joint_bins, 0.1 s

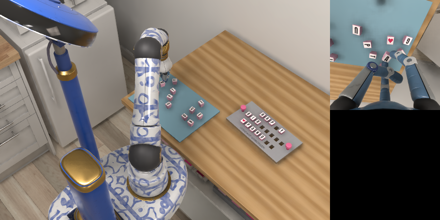R joints -44 42 -1 87 1 51 -29, 443 361 79, 0 0 -100, 31 95 0, 30, tips 0 29 102, 17 11 151, -17 9 151. Torso joints 581. Base. Camera -415 -717 1513, 40 50 -76, 75 -66 -5

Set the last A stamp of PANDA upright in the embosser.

132 122 122 138 133 123 142 26 128 128 128 128 128 128 128 128 128 128 128 128 128
